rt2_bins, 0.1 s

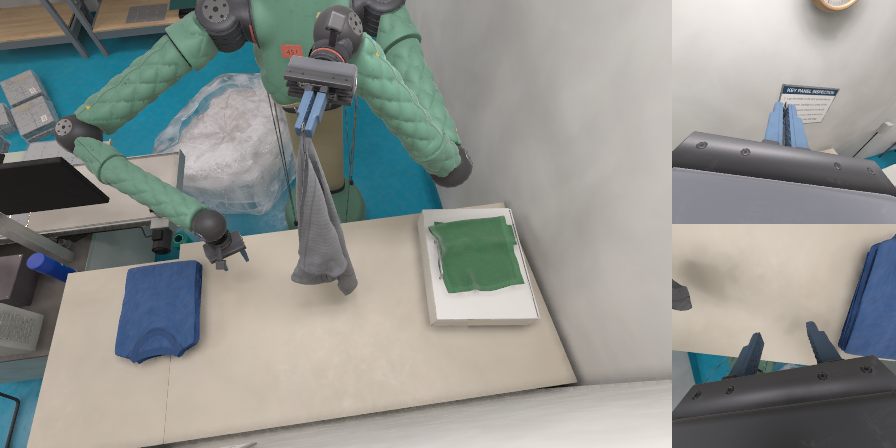R 701 -305 278, 14 6 -99, 35 -94 -1, 60. L 755 -15 907, 93 -35 -8, -35 -94 0, 5. Base. Camera 1139 3 1313, -46 2 -89, 11 99 -3

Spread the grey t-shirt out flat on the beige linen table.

0 125 133 123 133 115 128 116 128 128 131 128 127 128 239 128 128 128
